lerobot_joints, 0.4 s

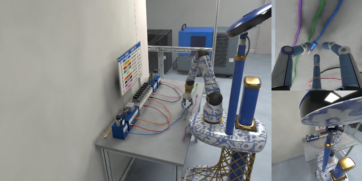R joints 56 33 3 126 12 17 -58, 306 -298 857, 12 -1 -99, 99 -12 12, 33, tips 0 -24 146, 21 13 147, -21 12 146. Torso joints 571. Base. Camera 26 1469 1928, 36 -82 -45, -93 -37 -7
{"j1.pos": 56.5, "j2.pos": 32.9, "j3.pos": 3.2, "j4.pos": 125.6, "j5.pos": 11.9, "j6.pos": 17.4, "j7.pos": -58.4, "grip.pos": 23, "thumb_x.pos": 0.0, "thumb_y.pos": -24.2, "thumb_z.pos": 146.5, "index_x.pos": 20.9, "index_y.pos": 12.5, "index_z.pos": 147.0, "middle_x.pos": -21.5, "middle_y.pos": 12.3, "middle_z.pos": 146.4, "t1.pos": 571.0, "forward.pos": 0.0, "left.pos": 0.0, "turn_left.pos": 0.0}

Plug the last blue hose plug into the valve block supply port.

{"j1.pos": 54.8, "j2.pos": 35.1, "j3.pos": 3.3, "j4.pos": 123.2, "j5.pos": 12.3, "j6.pos": 17.0, "j7.pos": -57.1, "grip.pos": 23, "thumb_x.pos": 0.0, "thumb_y.pos": -24.2, "thumb_z.pos": 146.4, "index_x.pos": 21.0, "index_y.pos": 12.6, "index_z.pos": 147.0, "middle_x.pos": -21.4, "middle_y.pos": 12.3, "middle_z.pos": 146.4, "t1.pos": 571.1, "forward.pos": 0.1, "left.pos": 0.0, "turn_left.pos": 0.0}
